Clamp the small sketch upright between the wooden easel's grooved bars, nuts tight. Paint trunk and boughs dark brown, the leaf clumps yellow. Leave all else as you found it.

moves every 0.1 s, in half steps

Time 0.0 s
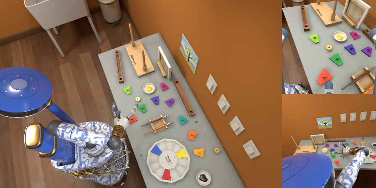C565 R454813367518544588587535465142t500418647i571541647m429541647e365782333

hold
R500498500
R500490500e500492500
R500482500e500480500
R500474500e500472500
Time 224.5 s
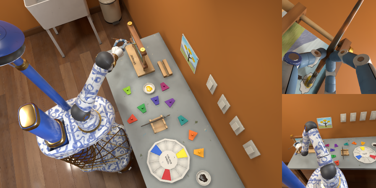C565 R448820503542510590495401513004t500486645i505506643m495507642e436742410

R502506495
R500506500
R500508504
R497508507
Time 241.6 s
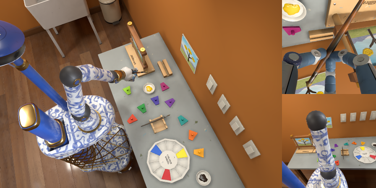C565 R469824436547574549495447585004t500487645i505507643m495506643e407712371

R552542398461498509500
R553540397463496510500
R552538394462496511500
R550536393464494512500
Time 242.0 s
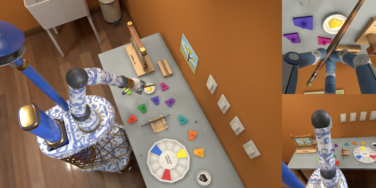C565 R478832416541586530495469595004t500487645i505507643m495506643e414714369

R549538395466492513500
R552538394467490516500e557520499
R552536394466488518500
R549536395468484518500
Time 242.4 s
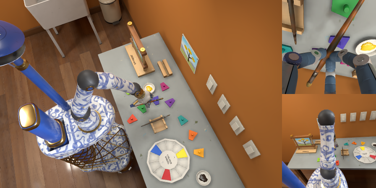C565 R490842389528596507489496599004t500487645i505507643m495506643e426718367

R549538395470482517500
R549538395471480520500
R548534399471480520500
R540528417477482516500
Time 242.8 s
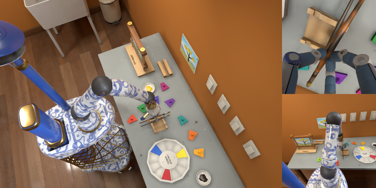C565 R500850366513599489474514596004t500487645i505507643m495506643e441726363

R529522441483486512500
R518512464490492507500
R510506483495496502500
R504502495497498501500
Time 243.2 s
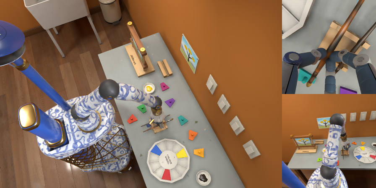C565 R504853356507598482466520592004t500487645i505507643m495506643e447730361

R502500501
hold
hold
R502522501497502501500
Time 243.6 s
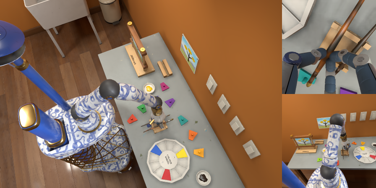C565 R504853356507598481466520592004t500487645i505507643m495506643e447731361

R502544501498504505500
R502548501
R501540498499502502500
R500530500
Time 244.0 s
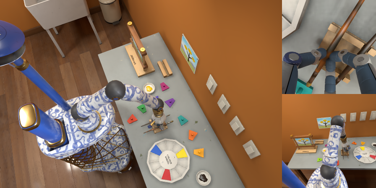C565 R505861356504598480467520592004t500487645i505507643m495506643e453737363

R500522500
R500510500
hold
hold
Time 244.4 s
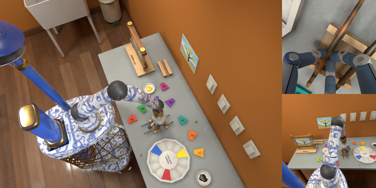C565 R505865356504598480468520592004t500487645i505507643m495506643e455738363

Rt500517490i485488488m514488488
Rt500508496i496494496m504494496
Rt500496500i508501502m492501502
Rt500492501i513504504m487504504
Rt500492501
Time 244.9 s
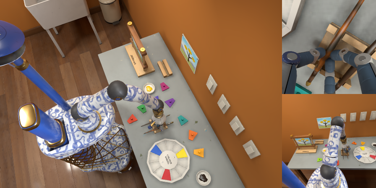C565 R505865356504598480468520592012t500483645i510507644m490507644e455738363

Ri509504503m490504503
Rt500498501i504502501m496502501
Rm499501500
Rt500501500
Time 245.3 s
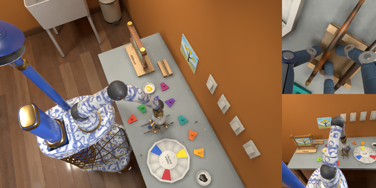C565 R505865356504598480468520592028t500478647i519511647m481511647e455738363

hold
hold
R500492500
R500482500t500499500i501500500m499500500
R500472500
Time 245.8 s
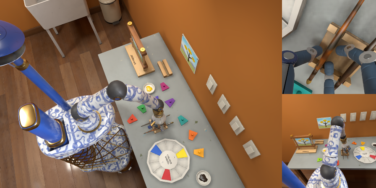C565 R505863356504598480468520592027t500478647i519511647m481511646e454737363

R500460500
R498442499501500498500
R498426499502500495500t500497500i502502500m497502500
R498414499505496478500t500492500i507504500m493504500
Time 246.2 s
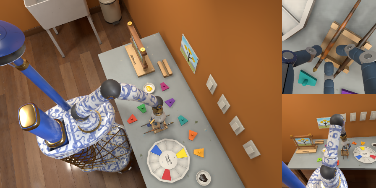C565 R505851356506598481468520593030t500477647i520511647m480511646e446730361

R496408498510492463500t500498500i502501500m498501500
R495404498512490455500t500494500i506503500m495503500
R495404498512490453500t500491500i508505500m492505500
R496422498509490460500t500485500i513508500m487508500
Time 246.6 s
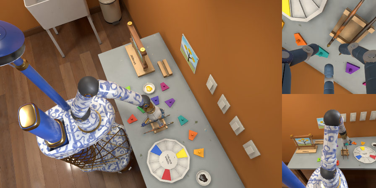C565 R505833356534593488468523592040t500471647i524514647m476514646e423716359

R498444499506494472500t500486500i513508500m487508500
R500470500505498485500
hold
R500500500500500500500i502501500
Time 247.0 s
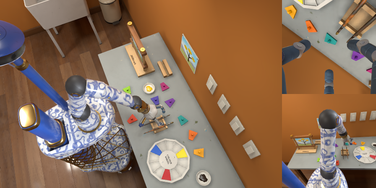C565 R504823356551586494469524592072t500456647i538522647m462522646e414713359

Rt500499500
hold
hold
hold
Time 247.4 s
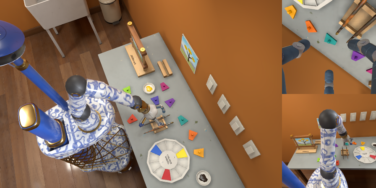C565 R505823356550586494469525592073t500455647i539522647m462522646e414713359

hold
hold
hold
hold
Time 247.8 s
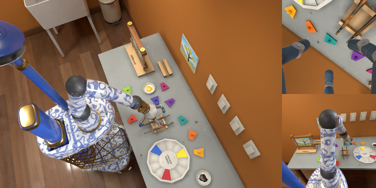C565 R505823356550586494469525592073t500455647i539522647m462522646e414713359

done
